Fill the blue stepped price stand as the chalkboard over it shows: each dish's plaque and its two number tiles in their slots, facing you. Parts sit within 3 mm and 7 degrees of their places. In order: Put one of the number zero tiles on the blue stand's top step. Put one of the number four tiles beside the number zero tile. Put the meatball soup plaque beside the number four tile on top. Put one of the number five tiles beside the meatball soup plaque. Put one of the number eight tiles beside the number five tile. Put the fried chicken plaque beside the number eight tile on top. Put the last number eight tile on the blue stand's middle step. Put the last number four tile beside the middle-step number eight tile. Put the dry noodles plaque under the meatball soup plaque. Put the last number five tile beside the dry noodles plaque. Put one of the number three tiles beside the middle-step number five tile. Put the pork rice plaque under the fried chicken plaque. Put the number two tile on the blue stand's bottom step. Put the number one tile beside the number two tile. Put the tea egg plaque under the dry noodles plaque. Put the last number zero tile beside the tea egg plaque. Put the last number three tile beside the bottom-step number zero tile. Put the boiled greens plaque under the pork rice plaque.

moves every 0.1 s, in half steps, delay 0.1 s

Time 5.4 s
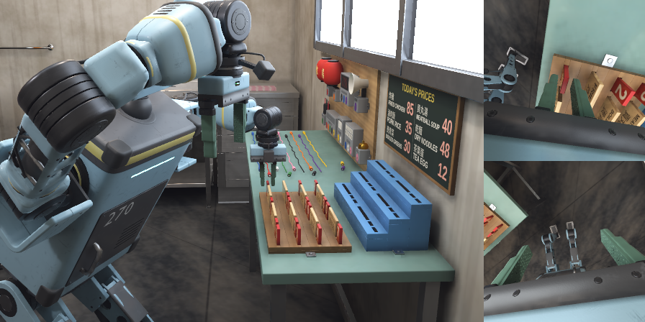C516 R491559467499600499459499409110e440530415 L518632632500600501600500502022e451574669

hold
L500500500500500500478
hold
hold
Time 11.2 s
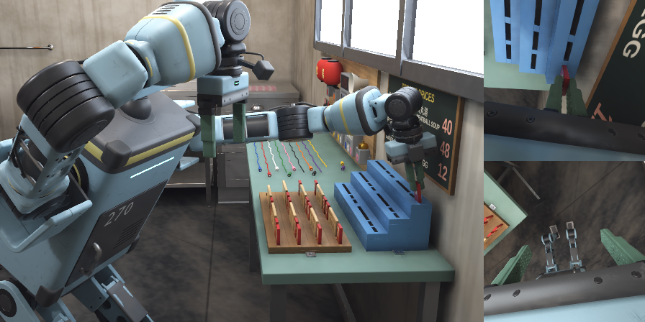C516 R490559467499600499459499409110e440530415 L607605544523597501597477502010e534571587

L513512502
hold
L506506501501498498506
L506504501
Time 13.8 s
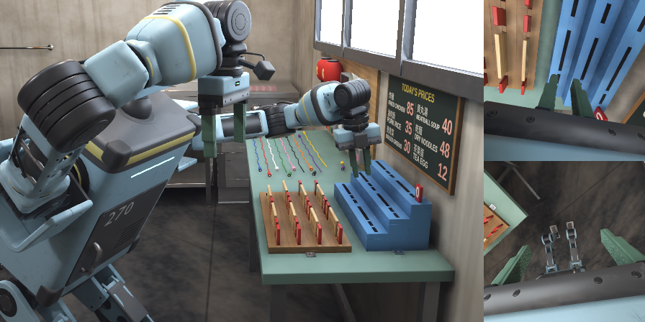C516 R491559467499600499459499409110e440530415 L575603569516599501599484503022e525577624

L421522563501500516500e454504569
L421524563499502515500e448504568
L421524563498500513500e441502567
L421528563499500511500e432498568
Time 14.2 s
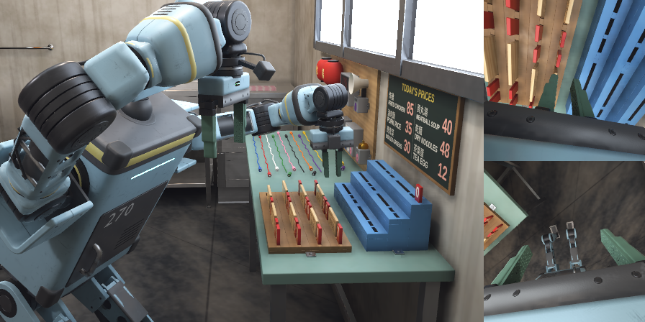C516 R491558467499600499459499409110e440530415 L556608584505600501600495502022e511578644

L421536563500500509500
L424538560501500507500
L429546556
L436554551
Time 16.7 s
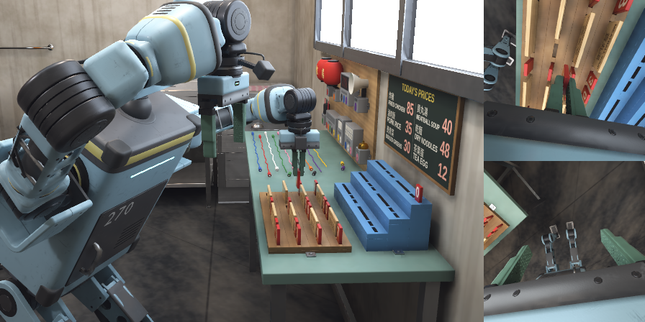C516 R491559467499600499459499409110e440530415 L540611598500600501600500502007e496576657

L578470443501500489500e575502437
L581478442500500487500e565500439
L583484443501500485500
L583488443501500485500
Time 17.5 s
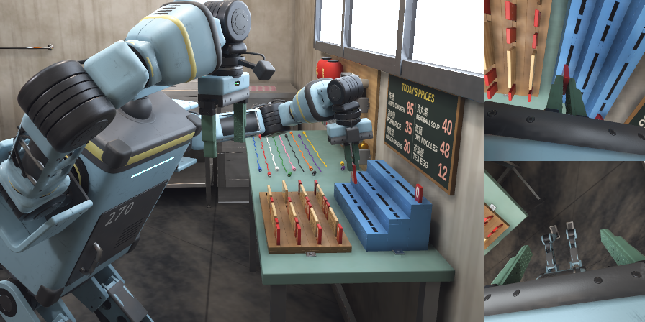C516 R491559467499600499459499409110e440530415 L577601571518598502598482502007e525576625

L585496442501500489500e535484422
L585496442500500491500
L580498449
L573502454
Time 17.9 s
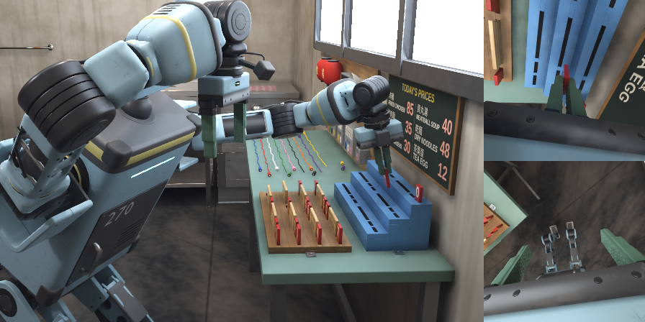C516 R491559467499600499459499409110e440530415 L595600559524597502597476502007e532573606

L551506470
L528510485
L511508496
hold
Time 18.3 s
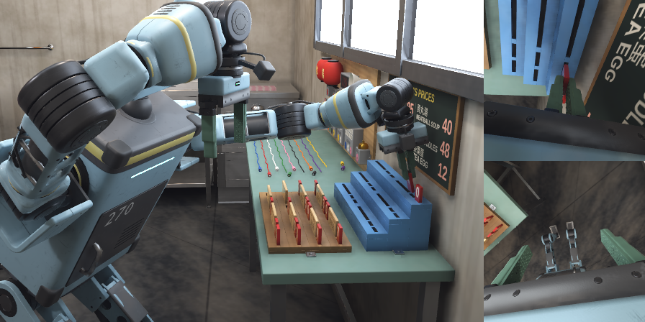C516 R491559467499600499459499409110e440530415 L605601553524597502597476502007e534572597

L500502500
hold
hold
hold
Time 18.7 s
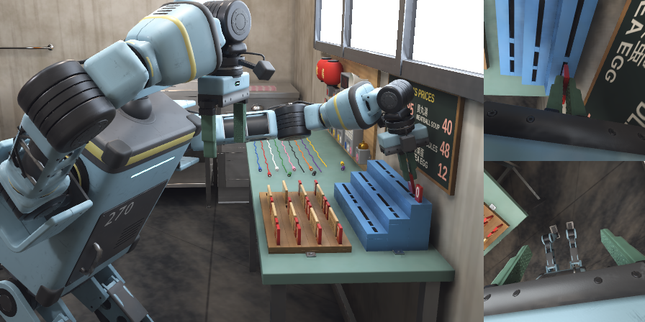C516 R491559467499600499459499409110e440530415 L605601553525597502597475502007e534572598

L500502500500500500506
L502506501
L501510503
L499512502
L500512500
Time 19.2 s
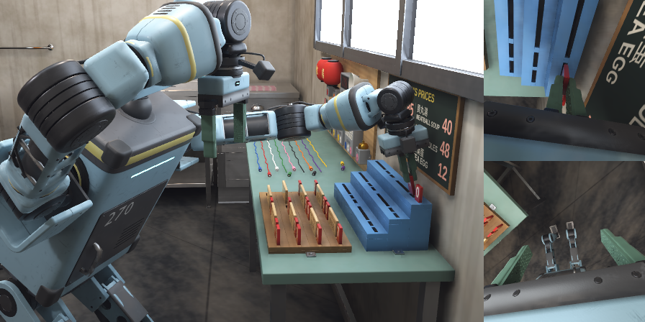C516 R491559467499600499459499409110e440530415 L605603553525597502597475502008e534573598

L504510500
L508508502
L509506500
L513506500
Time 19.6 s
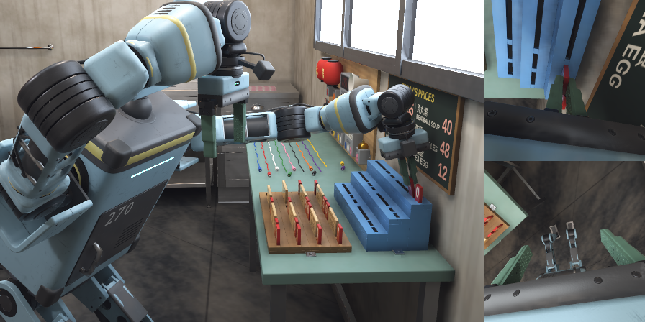C516 R491559467499600499459499409110e440530415 L605605553524597501597476502008e534574597

L515508501
L515508501501500498506
L515510501
L511512501
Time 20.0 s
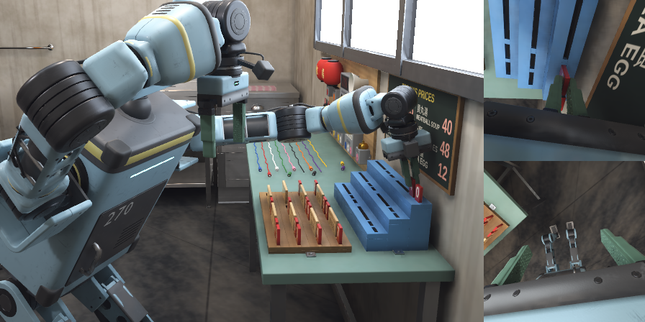C516 R490559467499600499459499409110e440530415 L607605553523597502597477502010e534573595

L508510502500500496506
hold
hold
hold
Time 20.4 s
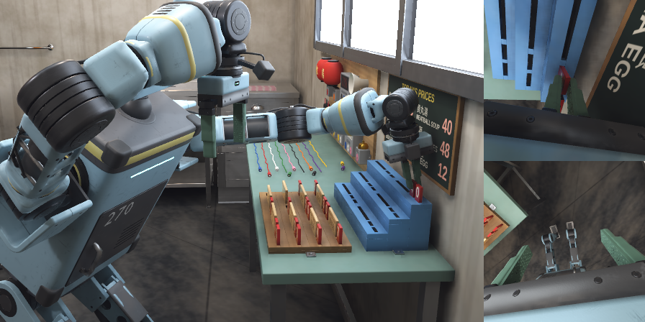C516 R491559467499600499459499409110e440530415 L608607553524597501597476502011e534574595

hold
hold
L504502500501500498490
L504502500501500498511
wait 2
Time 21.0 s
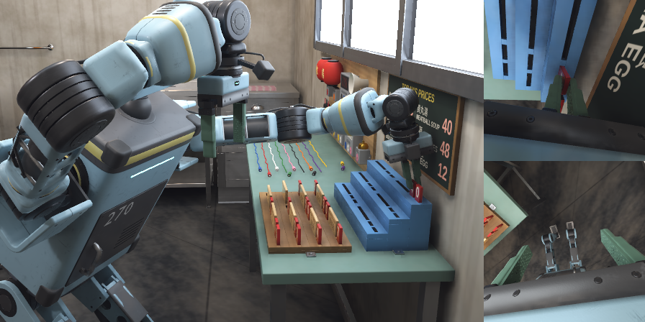C516 R491559467499600499459499409110e440530415 L608607553524597502597476502022e534574595

hold
L499496502
L497482501
L492468503
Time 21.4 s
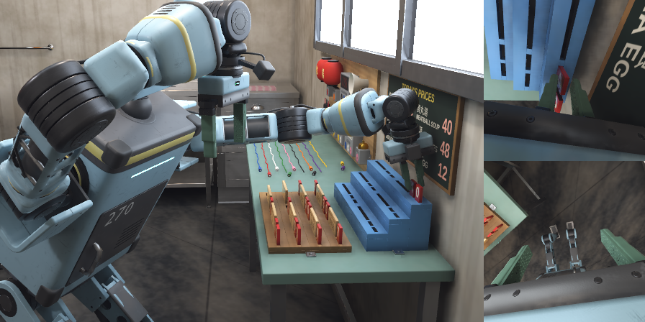C516 R491559467499600499459499409110e440530415 L608607553524597502597476502022e534574595

L474466520
L455476544e488498572
L442494565499500502500
L435510575498500508500
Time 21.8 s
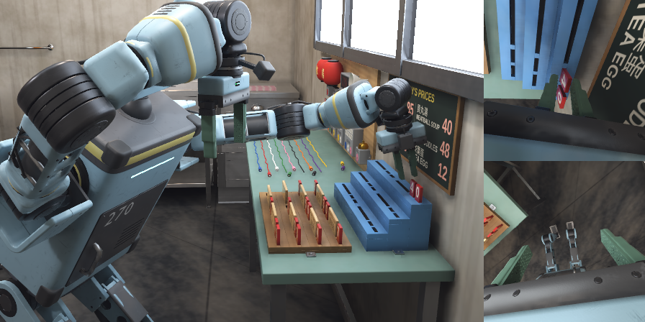C516 R491559466499600499459499409110e440530415 L603601558525597502597475502022e533572603

L432522580498500513500
L433526578499500515500
L432528580500500518500
L432530580500500518500
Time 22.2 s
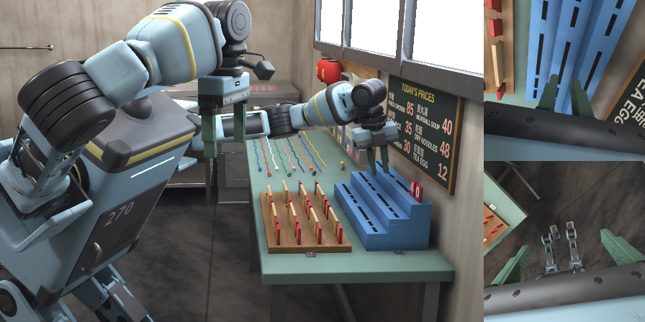C516 R491559467499600499459499409110e440530415 L587605577516599501599483502022e524578627

L435532579500500518500
L435534579500500518500e449504569
L436536577499500515500e442498569
L437540576499500511500
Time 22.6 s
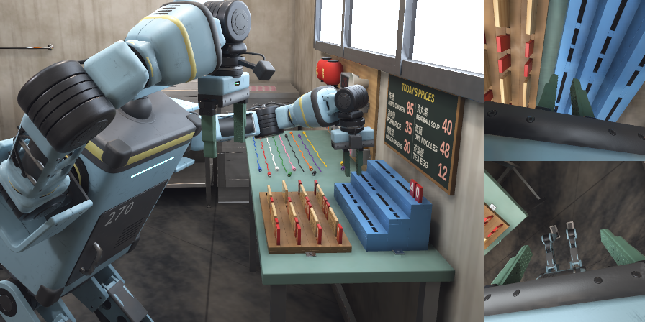C516 R491559467499600499459499409110e440530415 L573612594504600501600496502022e513579643

L440546575499500506500
L444552570500500504500
L455560558
L468562540
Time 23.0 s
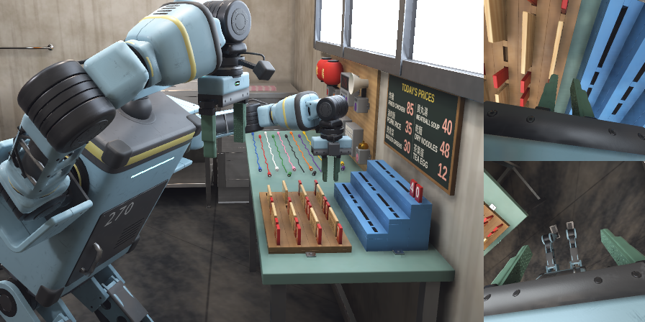C516 R491559467499600499459499409110e440530415 L560622609500600501600500502022e498578655

L483552520
L495536506
L500516500
hold
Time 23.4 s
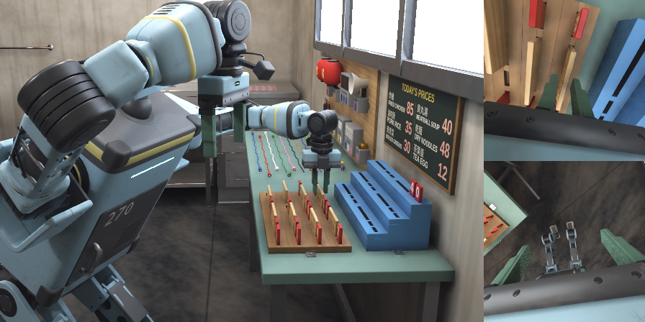C516 R491559467499600499459499409110e440530415 L557632613499600501600500502022e494578657

L500500500
hold
L500500500500500500478
hold
hold
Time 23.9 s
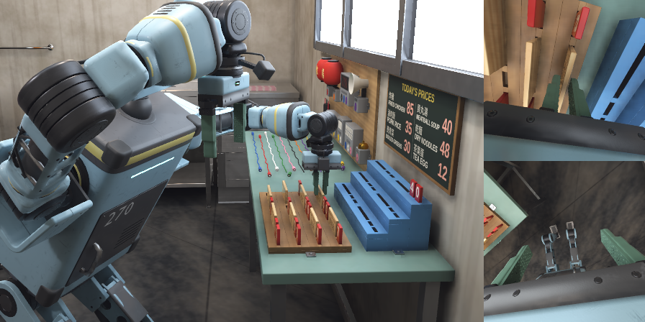C516 R491559467499600499459499409110e440530415 L557632613500600501600500502008e494578657

hold
L500498500
L500482500
L503460499
L507432495
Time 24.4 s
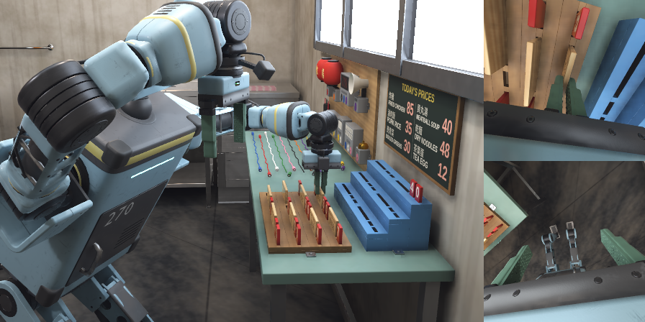C516 R491559467499600499459499409110e440530415 L557629613500600501600500502007e495578657

L514414487
L530412472
L547422461501500498500
L559440449501500494500e565494448
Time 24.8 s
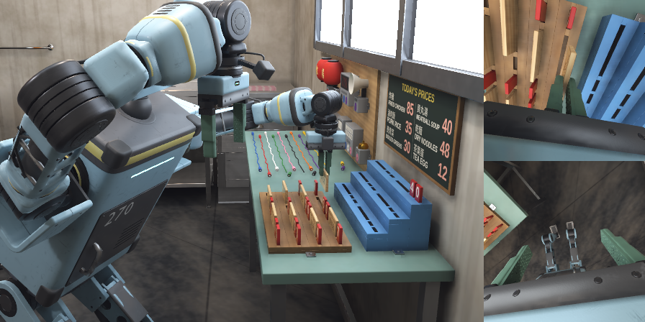C516 R491559467499600499459499409110e440530415 L562612609500600501600500502007e504578651

L565454443501500489500
L569466439501500485500
L572480438501500480500
L574486434500500478500
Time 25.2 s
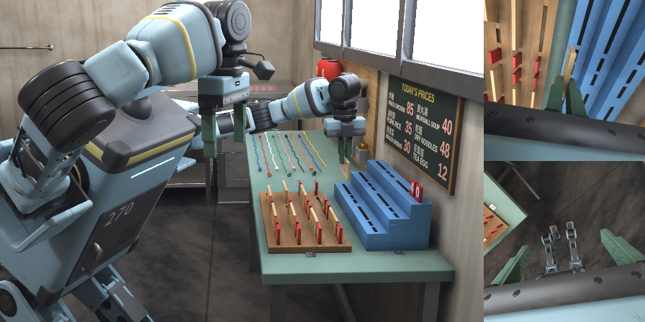C516 R491559467499600499459499409110e440530415 L576603597508600501600492502007e516577638

L574490434499500479500
L576492435500500482500
L576492435501500485500
L571494440
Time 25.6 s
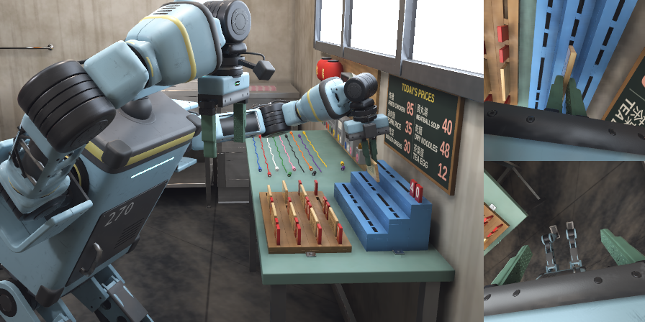C516 R491559467499600499459499409110e440530415 L592600583522598501598478502007e526576624

L562498449500500496500
L541506467e516490454
L524512483e507496477
Le505498491
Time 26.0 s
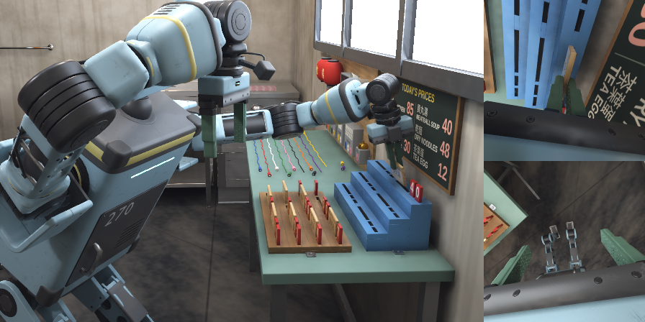C516 R491559467499600499459499409110e440530415 L603601573524597502597476502007e530574612

hold
L500500500
hold
L500502500500500500506
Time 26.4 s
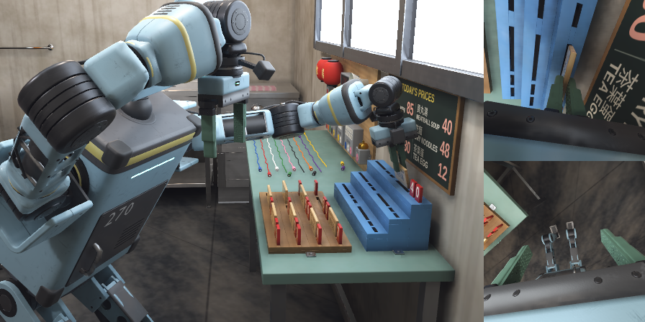C516 R491559467499600499459499409110e440530415 L604601573525597501597475502007e530574612

L500504500
L500508500
L498510499
L498512499
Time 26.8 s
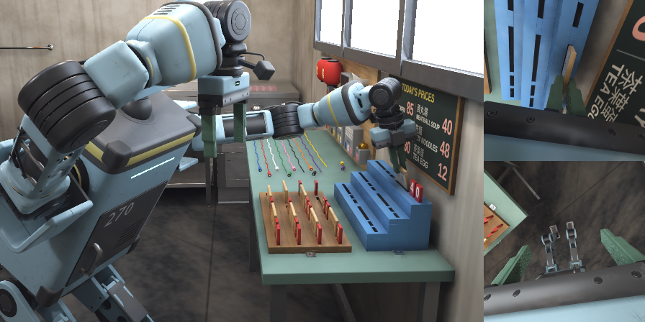C516 R491559467499600499459499409110e440530415 L604603573525597501597475502008e530575612

L503510499
L506508501
L509508500
L511506501
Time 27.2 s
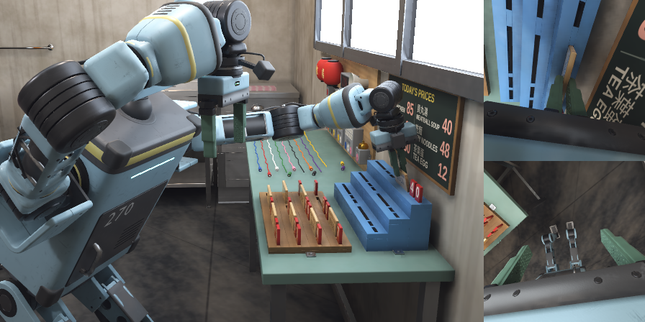C516 R491559467499600499459499409110e440530415 L605605573524597501597476502008e531576612

L513506500
L515508501
L515508501499500497506
L513508502
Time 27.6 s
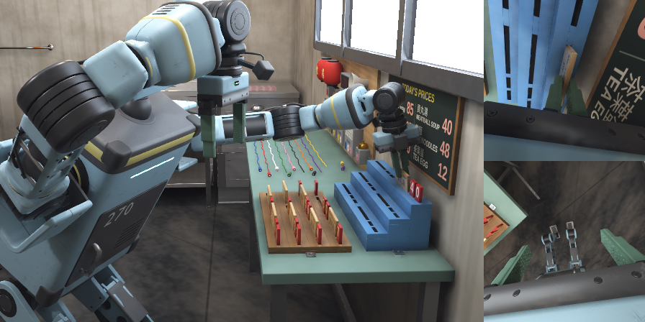C516 R490559467499600499459499409110e440530415 L607606573523597501597477502010e531576610

L509510500502500496506
hold
hold
hold
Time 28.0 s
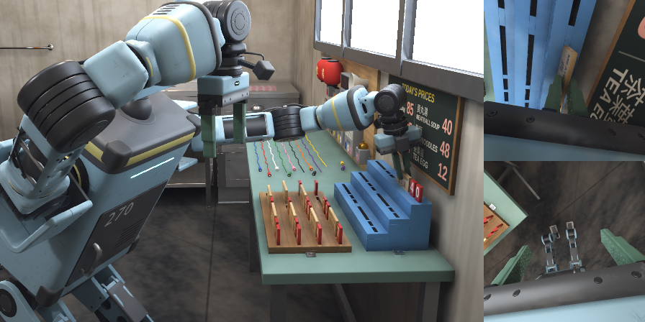C516 R491559467499600499459499409110e440530415 L607607573524597502597476502011e531576610

hold
L503502499499500497490
L503502499499500497511
hold
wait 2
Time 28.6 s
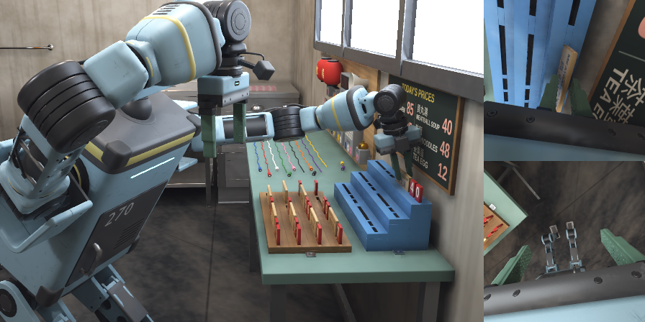C516 R491559467499600499459499409110e440530415 L608607572525597501597475502022e531576610

L500496500
L497482501
L489466499
L462464487
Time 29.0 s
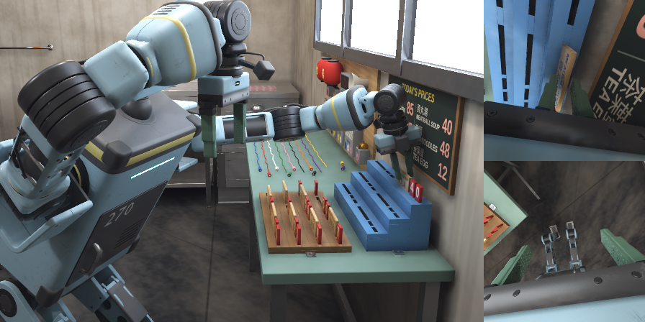C516 R491559467499600499459499409110e440530415 L607604573525597501597475502022e531575610

L435474478
L413490472500500504500
L403504466501500507500e487508534
L398514462499500511500e485502533
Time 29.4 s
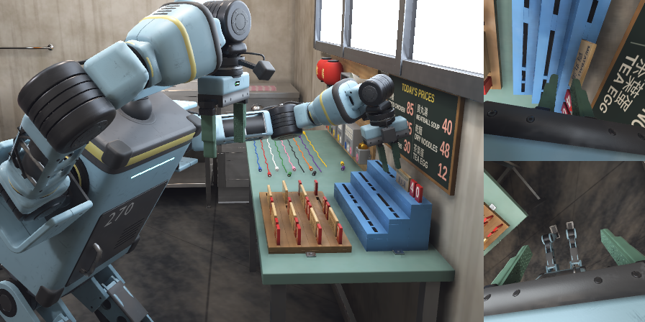C516 R491559467499600499459499409110e440530415 L592600568524597501597476502022e528576618

L398516462500500513500e489490526
L397520464499500515500e488484523
L397522464498500517500e494494512
L398520462498500517500e495494509
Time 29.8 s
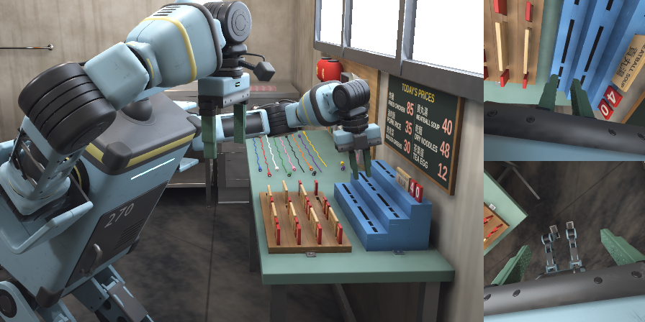C516 R491558467499600499459499409110e440529415 L570603560516599501599484502022e526574623

L400528463500500518500e499494502
L400524463501500516500e501496498
L400528463500500513500e504506493
L400534463499500511500e505512489
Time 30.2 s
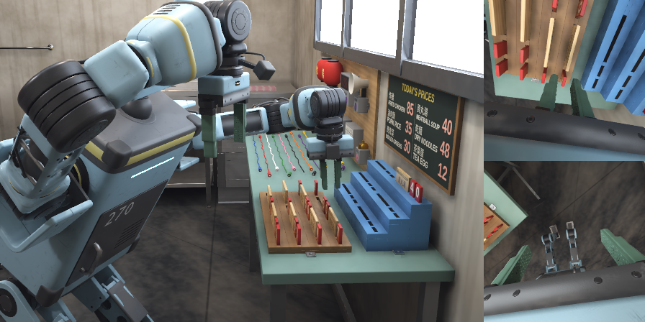C516 R491559467499600499459499409110e440530415 L549608552505600501600495502022e526574623

L403538462500500509500
L408548465
L415556468500500504500
L434568475
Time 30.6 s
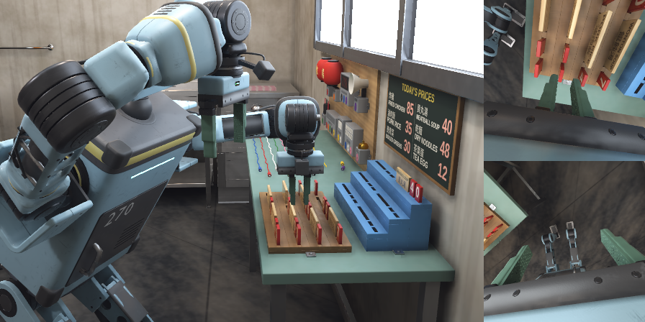C516 R491559467499600499459499409110e440530415 L531616545501600501600499502022e528577620

L454572484
L477558493
L493536496
L498518499
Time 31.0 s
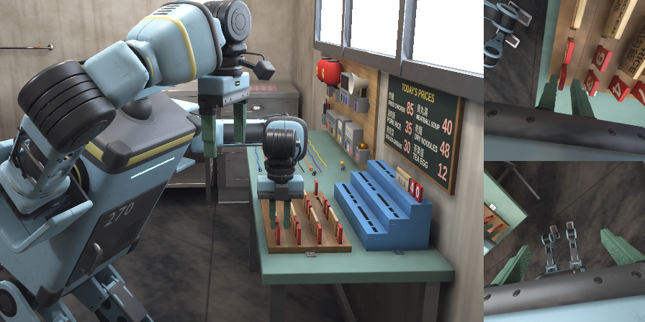C516 R491559467499600499459499409110e440530415 L520631541499600501600500502022e528584617

hold
hold
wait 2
L498500499500498500478
hold
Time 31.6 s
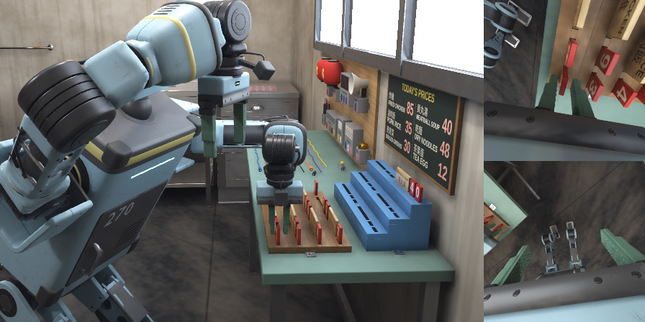C516 R491559467499600499459499409110e440530415 L520632541499600501600501502022e528585617

L500500500
hold
L500496500
L500480500
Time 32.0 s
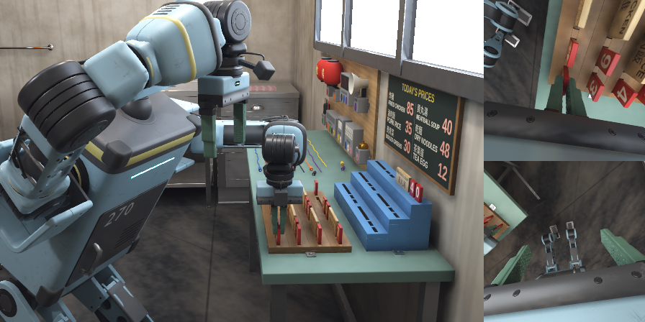C516 R491559467499600499459499409110e440530415 L520632541499600501600501503007e528585617

L502460501e502474501
L510434507
L523414516
L541418530
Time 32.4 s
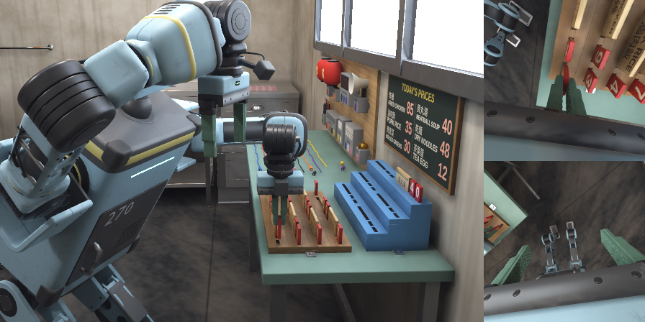C516 R491559467499600499459499409110e440530415 L521621542500600501600500503007e528578618

L560430542501502498500
L571446550499502497500
L576460554500500496500
L578470558500500491500
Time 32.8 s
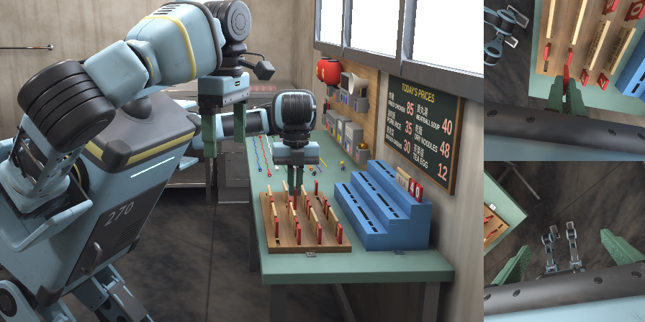C516 R491559467499600499459499409110e440530415 L535607551500600500600500502007e525574625

L582476560501500489500e478490538
L581482561502500487500e480488530
L581486561500500487500
L580492559501500485500
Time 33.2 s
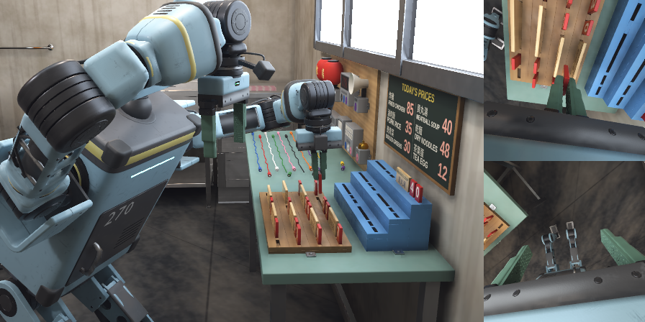C516 R491559467499600499459499409110e440530415 L550603563507600501600493502007e521572631

L582496560501500485500
L582494560501500485500
L582494560500500487500
L583494558502500487500
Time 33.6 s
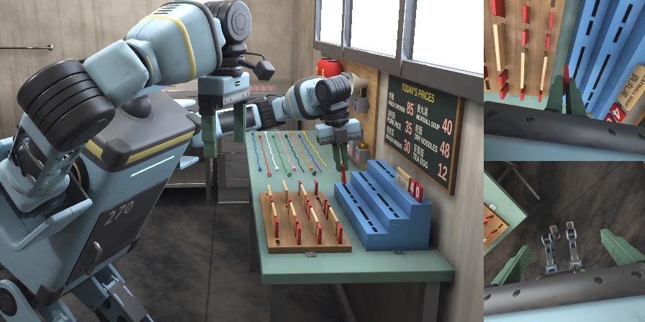C516 R491559467499600499459499409110e440530415 L570601577518598501598482501007e518573636

L585496557501498489500
L586498555499500493500
L587498553500500496500e514490482
L583500544
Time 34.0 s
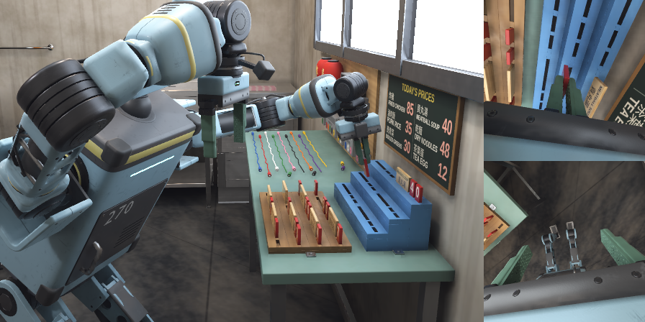C516 R491559467499600499459499409110e440530415 L588600590523597501597477502007e519572634

L575502534
L557506516
L537508503
L517504497
